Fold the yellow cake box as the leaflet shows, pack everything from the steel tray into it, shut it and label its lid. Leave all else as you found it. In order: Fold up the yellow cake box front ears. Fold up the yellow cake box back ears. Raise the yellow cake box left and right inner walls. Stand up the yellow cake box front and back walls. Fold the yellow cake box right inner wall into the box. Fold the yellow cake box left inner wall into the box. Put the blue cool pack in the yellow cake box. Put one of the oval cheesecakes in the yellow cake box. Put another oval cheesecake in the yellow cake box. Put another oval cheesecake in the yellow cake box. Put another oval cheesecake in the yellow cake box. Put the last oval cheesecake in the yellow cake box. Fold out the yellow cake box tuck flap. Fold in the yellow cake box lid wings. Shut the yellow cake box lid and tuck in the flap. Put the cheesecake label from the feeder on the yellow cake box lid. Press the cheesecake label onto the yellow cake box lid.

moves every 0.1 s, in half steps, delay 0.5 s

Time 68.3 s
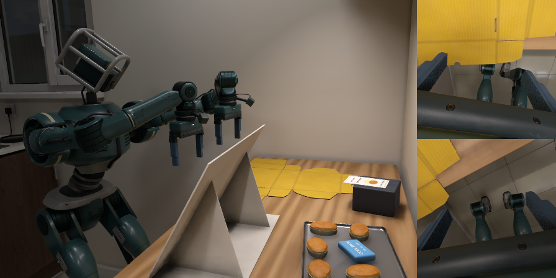C511 R482571534500600500443500418110e420541498 L516566576500600501443501418110e502537645

hold
R500496500 L500496500
R500486500e500486500 L500486500e500486500
R500472500e500472500 L500472500e500472500
R500462500e500462500 L500462500e500462500
R500454500e501456503 L500452500e499456497
R500454500e501458503 L500454500e499458497
R500460500e500462500 L500462500e501464498
R500460500e500460500 L500460500e500460500
R500462500e500460500 L500462500e500460500
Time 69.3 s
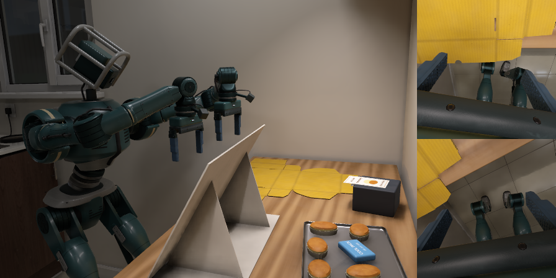C511 R482566534500600500443500418110e420538498 L516562576500600501443501418110e502534645

R500462500e500462500 L500462500e500462500
R500464500e500464500 L500464500e500464500
R500466500e500466500 L500466500e500466500
R500466500e500466500 L500466500e500466500
R500464500e500464500 L500464500e500464500
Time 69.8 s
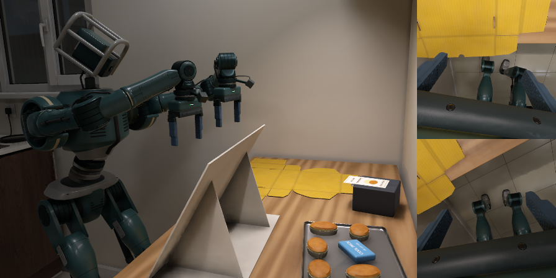C511 R482554534500600500443500418110e420526498 L516549576500600501443501418110e502522645

R500466500e500464500 L500466500e500464500
R500468500e500466500 L500468500e500466500
R500468500e500468500 L500468500e500468500
R500468500e500470500 L500468500e500468500
R500476500e499474497 L500476500e501472503
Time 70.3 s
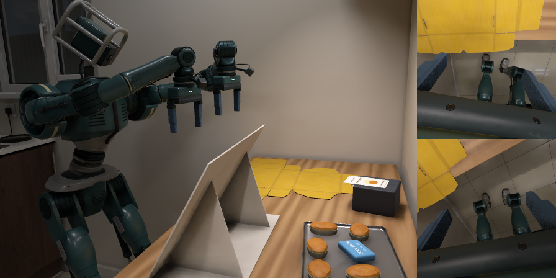C511 R482544534500600500443500418110e420516498 L516540576500600501443501418110e502512645

R500490500e499484497 Le501482503
hold
hold
hold
hold
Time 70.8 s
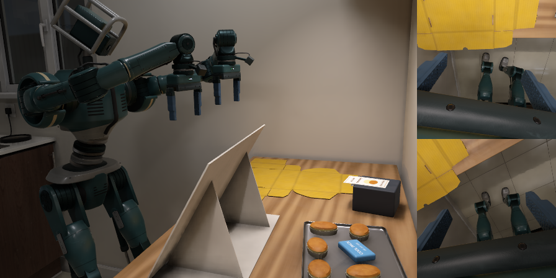C511 R482535534500600500443500418110e420507498 L516531576500600501443501418110e502503645

hold
B505498507
B514494521
B525490537
L503502497 B534488550
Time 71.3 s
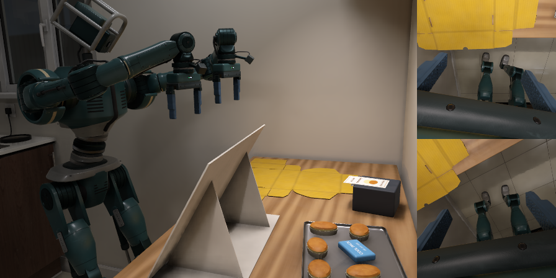C511 R482535534500600500443500418110e420505498 L516530576500600501443501418110e502501645

B541486561
B545484567
B547483569
B546484567
B542486561
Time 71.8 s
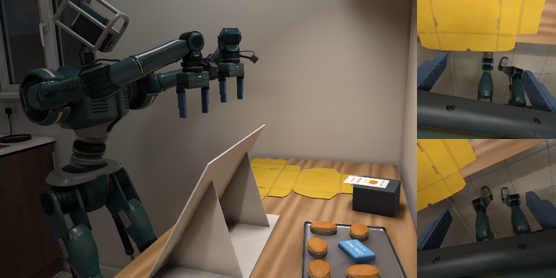C511 R491535535500600500450500414110e430505495 L522530580501600501449501414110e503501647

B535488552
B526491539
B515494524
B505498509
hold
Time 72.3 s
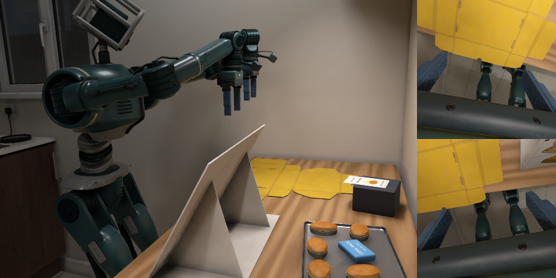C511 R521535544500600500473500404110e471505490 L540530595500600501473501404110e503501655

hold
hold
hold
hold
hold
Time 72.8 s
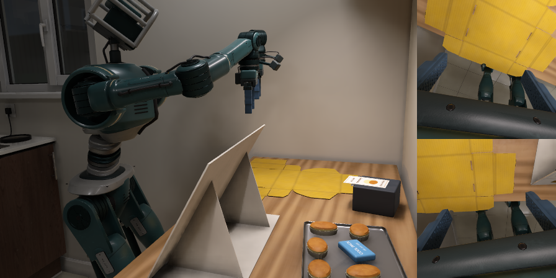C511 R533535551500600500483500401110e492505492 L545530603500600501483501401110e503501660

R478528499e494502478
R459554500e488502458
R451564498e489502460
R451564498e490516463
R451564498e492528468
R451564498
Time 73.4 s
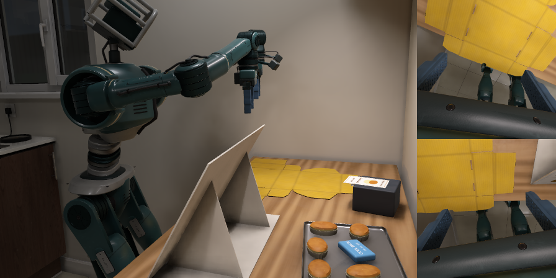C511 R532535551500600500483500401110e491505492 L545530603500600501483501402110e503501660

R451564498
R452560499
R472536499
R491512501
hold
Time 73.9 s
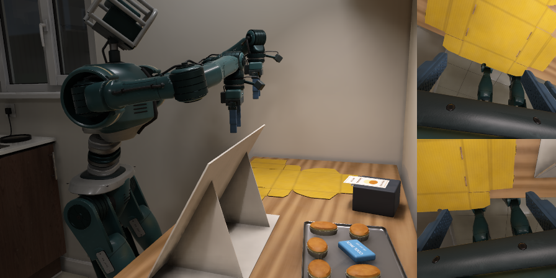C511 R519552550500600500483500401110e489509482 L545530603500600501483501402110e503501660

hold
hold
L499502497
L497506492495500502500
L493510482489498504500
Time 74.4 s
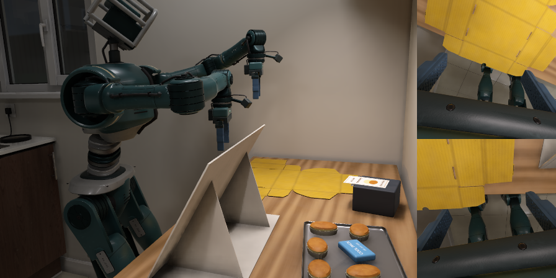C511 R510564550500600500483500401110e487515478 L545530603500600501483501402110e503501660

L488512473485496509500
L485516465480494511500
L480520455475492513500
L473518447471490518500e499520506
L469514441466488524500e499520506
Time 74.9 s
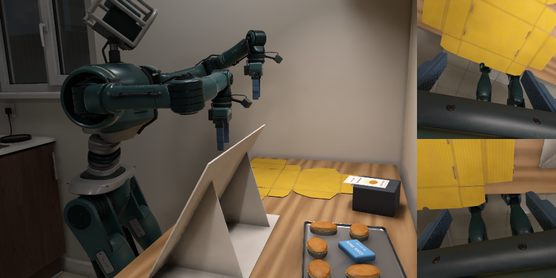C511 R510563550500600500483500401110e487515478 L545531602499600498483498401110e503501660

L465508435461484529500e499526508
L461502429460480533500
L457492427457478540500
L459480428455474548500
L465468430455470555500e495538511
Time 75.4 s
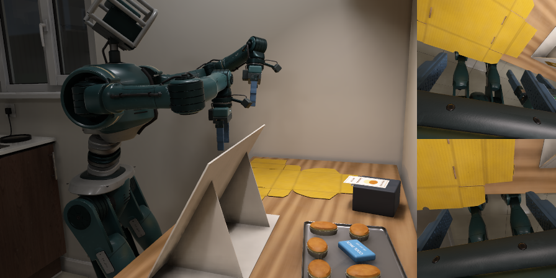C511 R510563550500600500483500401110e487515478 L539536590487596475492474404110e504506661

L469454435455466563500
L481444444456464572500
L497436455456462581500
L517432470459462589500
L537436485461462596500
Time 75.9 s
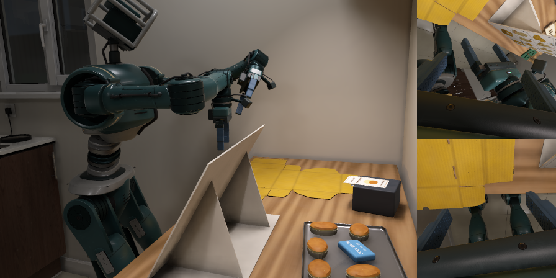C511 R510563550500600500483500401110e487515478 L528533570465568436529443423110e504516662

L557444499463462606500e478544516
L577462514464464613500e472544520
L592486529466468618500e471546518
L603516540468470624500e468546519
L604548547469472626500e466544518
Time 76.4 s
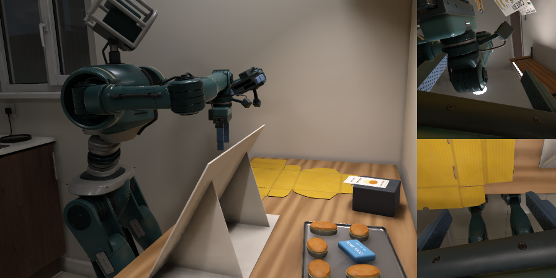C511 R510563550500600500483500401110e487515478 L527517557466507406588467466110e500528666

L595582552470476631500
L581614555471478633500
L559640554472478631500
L532660553473478632500
L505666550479478630500e462522518
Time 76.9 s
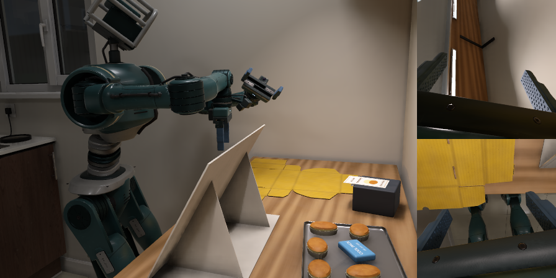C511 R510564550500600500483500401110e487515478 L550513564519466408576565492110e493540671

L485654546484478617500e468516514
L476630546493476602500e477508512
L477602553501474588500e487500510
L479578559507472575500e494496508
L479560563512470564500e498494506
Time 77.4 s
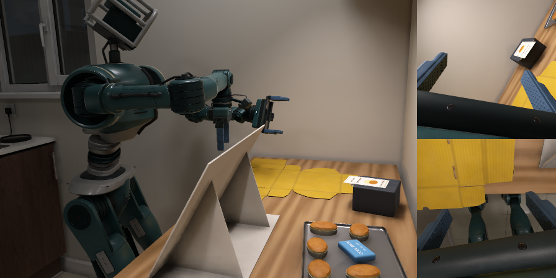C511 R510563550500600500483500401110e487515478 L566550578564503423464590474110e482550676

L478548567512468558500e498494504
L473540567514468554500e500492504
L468536565515468552500e500492504
L464528563514468548500e501494503
L462520562514468543500e500494504
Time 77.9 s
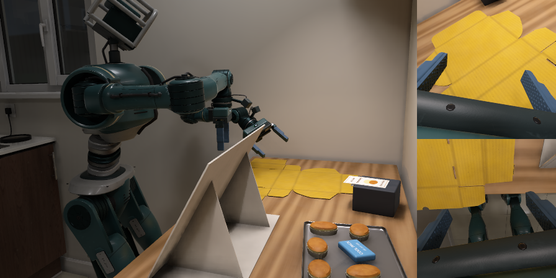C511 R510563550500600500483500401110e487515478 L560579593556557440418533454110e477552680

L459514559516468539500e500494504
L461508555515470535500e501494503
L461504551514474532500e499496502
L462502547513476530500e499496502
L465498541513478525500e502496501
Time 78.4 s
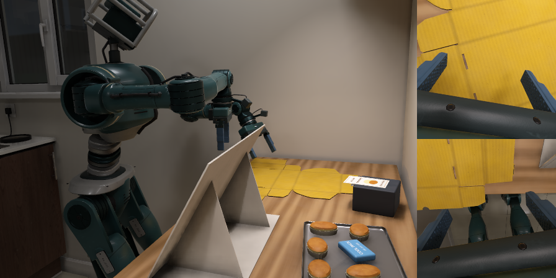C511 R510563550500600500483500401110e487515478 L551589611536586464428501431110e476550681

L470496535513480521500e502498501
L474494530512484518500e502498501
L476494526510486517500e502496501
L480494522509488515500e500498500
L484496517507492509500
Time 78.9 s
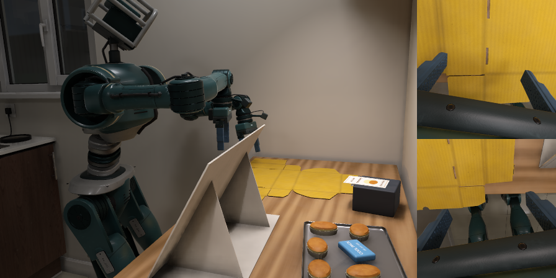C511 R510563550500600500483500401110e487515478 L540590626514598483450492414110e475548682

L488498512504494506500
L495498507503496503500
hold
hold
hold
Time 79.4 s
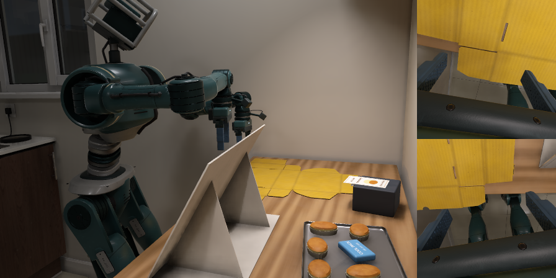C511 R510563550500600500483500401110e487515478 L533588633500600494464495407110e476547683

hold
R496502505502502501500
R490504513507506505500e499500497
R483508523511510509500
R477508534514514513500e501502503
R468508543519518517500e501498503
R463508551521524522500e502500505 Le499498502
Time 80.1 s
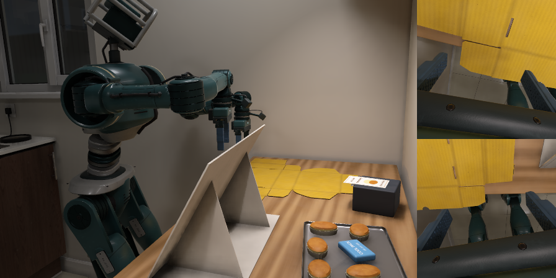C511 R510563550500600500483500401110e487515478 L532588634498600496466496406110e476547683

R455508559523530527500e502506505
R451502568524536534500e502506505 Le498506499
R449494574526542542500e504506506
R449486578525548548500e504508506
R450480581525554554500e504506506
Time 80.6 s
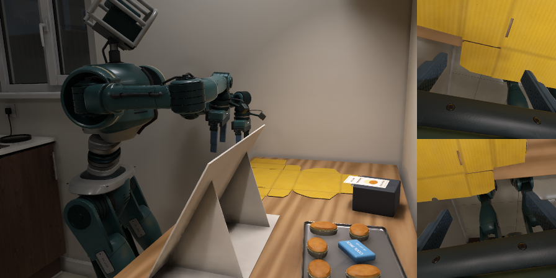C511 R505565557491599512472509405110e488515478 L532588634499600496466496406110e476547683

R455472583521560562500e504508506
R465464585517566571500e504510511
R480460583514568578500e504510511
R496458579511572585500e503512508
R517464573506576592500e503510508
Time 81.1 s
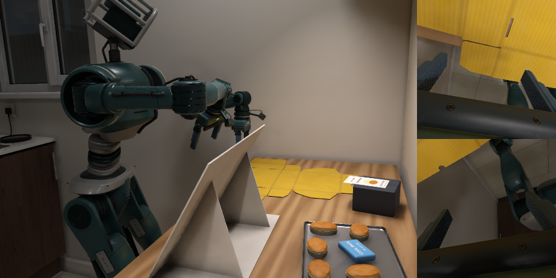C511 R491565576468585541435512425110e489516481 L532588634498600496466496406110e475547683

R537472566503580599500e503514512
R556484557499582602500e503514512
R573496542499582608500e503512512
R590500528499584613500
R602498511501584614500
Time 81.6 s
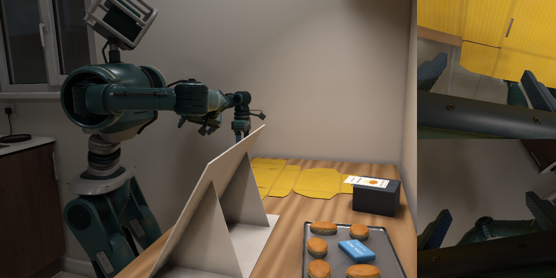C511 R484555599458549576411461476110e490518484 L532588634499600496466496406110e476548683

R602502496504582611500
R597516483505582609500
R587532470507582605500
R572544459508582603500e502492505
R557556448507580599500e502488505
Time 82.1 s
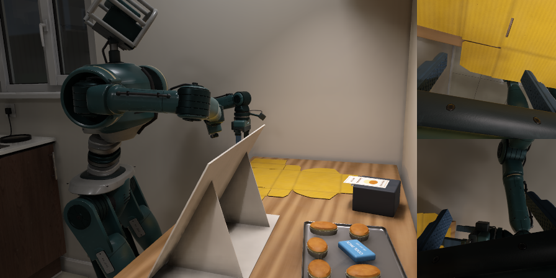C511 R501551613494524597490403523110e491520487 L532588634498600496466496406110e476547683

R540562443504580591500e502492505
R520566439501580588500e504492506
R500566435499578582500e504492506
R485562435496574575500e502492505
R473556436495570567500e501490507 Le502496501
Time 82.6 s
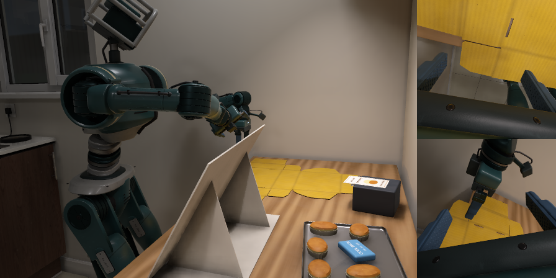C511 R525558607538538584584449485110e491519488 L532588634499600496466496406110e476548683

R463550440491566561500e501490507 Le502500501
R457540444487562555500e501492507
R452530449486556548500e502492505 Le500494500
R451524453486550542500e500496504
R453516458485544535500e500496500
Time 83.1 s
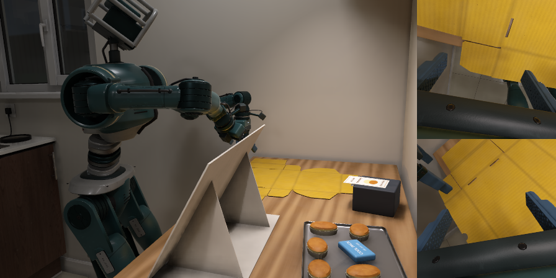C511 R529575590544574550562515423110e492517489 L532588634499600496466496406110e475547683

R459508465485538530500e501494507
R464504473487530525500
R468504478489524519500
R477500483492518514500
R485500489493510510500
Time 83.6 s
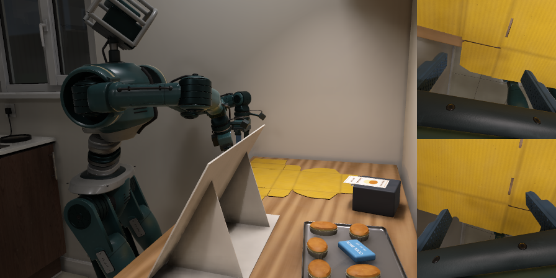C511 R517586574521596521499521402110e492515491 L532588634499600496466496406110e476547683

R492500494498504506500
R496500498499502502500
hold
hold
R503536499 L498536499
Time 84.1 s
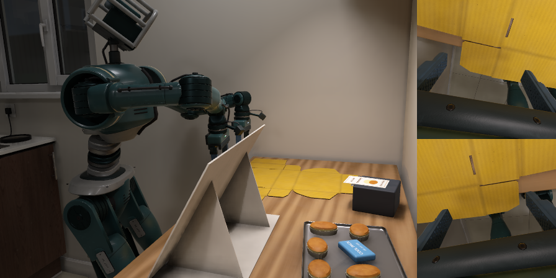C511 R508587567504600506468507405110e492514491 L532588634499600496466496406110e476547683

R501570498 L498568499
R501572498e501532507 L498570499
R501556498e502524512 L500554500
R501540498 L498540499
R499530497500498500500 L498528499
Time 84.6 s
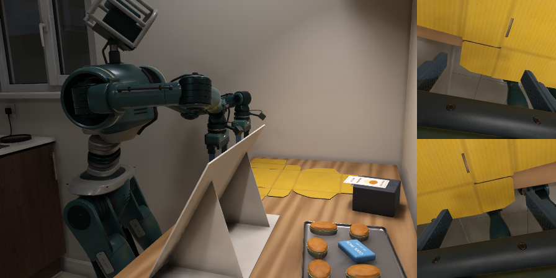C511 R506587566501600504466504406110e492514491 L532588634499600496466496406110e476547683

L498514499
R500508500
hold
hold
R506506511 L497506488
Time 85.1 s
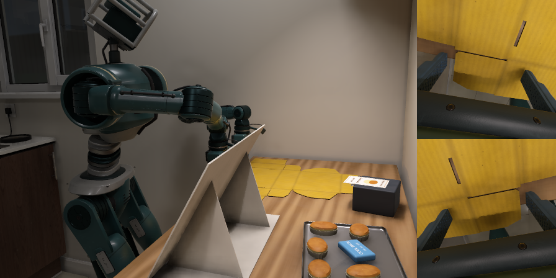C511 R507603566501600504466504406110e492523493 L532604634498600496466495406110e473552682

R510504522 L492504477
R510502522 L492504477
L496502489
R502494510 L496496489
R504486511 L496486489
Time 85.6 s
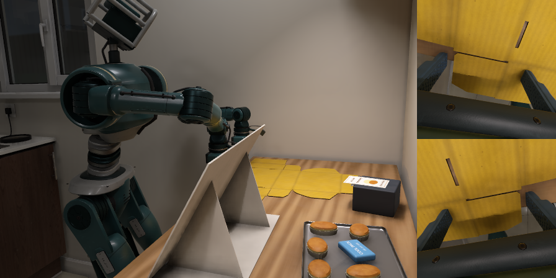C511 R507604565501600503467503406110e493523494 L532605634499600497466497406110e473552682

R505470513 L496470485
R504458517 L493460482
R508454523 L491458475
R510456528 L489460471
R510462533 L488466467
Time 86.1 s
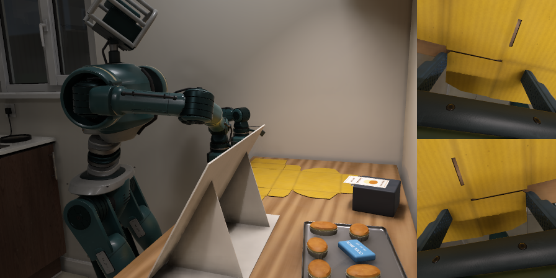C511 R507604567500600502466502406110e493524496 L531605632499600498466498406110e474553681

R508472527505500498500 L490476472
R496498494 L502500505
R484526461e491502455 L516528539
R485552459 L516554539
R492564479 L507564520
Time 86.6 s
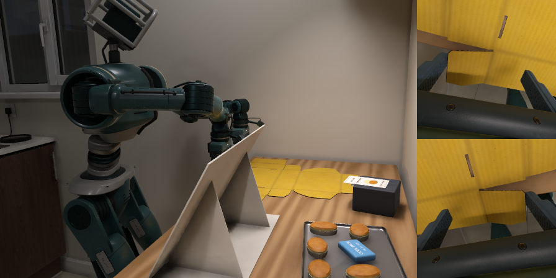C511 R509594570501600502466502406110e493519498 L530594630500600498466498406110e476551681

R496546494 L503544508
L501516503
hold
hold
R506494516501500498500 L495492487
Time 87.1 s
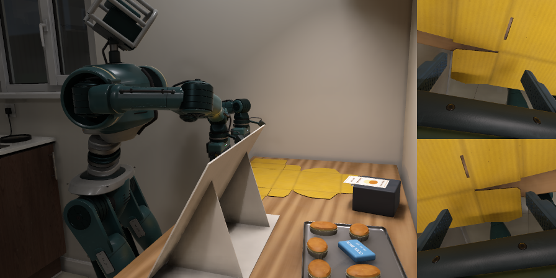C511 R507597566502600504466504406110e493520493 L531598633498600496466496406110e474550682

R511484529503500497500 L489482471497500501500
R511466531513500495500 L489466469487500505500
R511450531523500492500 L489452469476500509500
R514446539530500491500 L485450463471502511500
R515450537531500489497e494486473 L487450464469502511497
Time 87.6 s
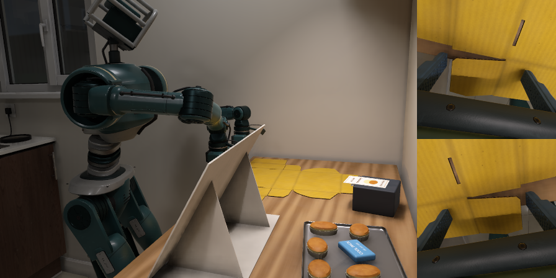C511 R507603566501600504466504406110e492523493 L532603634499600496466495406110e473552682

R514456534529500489500e494492478 L487456464470500509500
R514466534526500490489 L487466464472500510488
R513482536520500493500 L487482464479500508500
R514498539513500495486 L487498464487500505486
R513512536509500495500 L489512465492500503500
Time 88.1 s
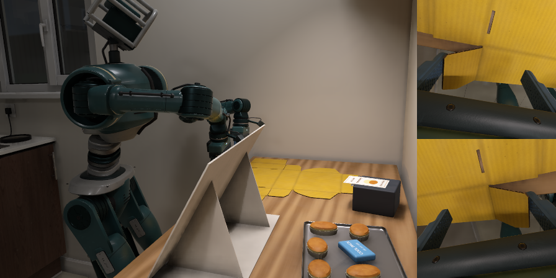C511 R509593573506598518467519408110e492521491 L529593626493598482467481408110e474551682

R511522531508500497483 L487522468492500503483
R510534526508500497500 L490532472492500503500
R509542524508500497484 L491540475492500503484
R505550518508500497500e497530507 L495550482492500503500
R504550511508500497500 L498552490493500501500
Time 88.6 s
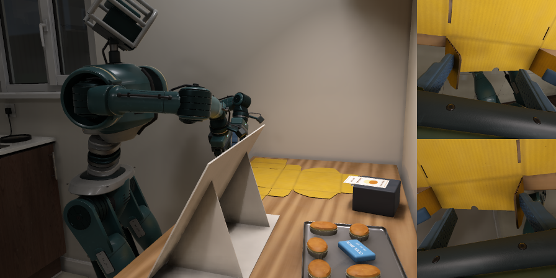C511 R513586583514591538469540414088e492522489 L525586616486591462469459414088e474552681

R501534503 L497534497496500500500
R500514500502500501500 L498514499
R500512500501500503491 L498514499499500502491
hold
hold
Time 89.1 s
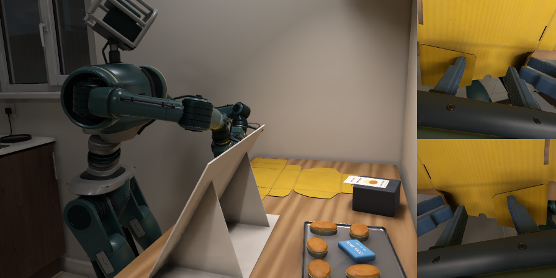C511 R516595591517588545471548417060e492530494 L523596609483588455470452418060e472558678

hold
hold
hold
R495468487 L503470512498500504500
R488430467500500500500 L512432533499500502500
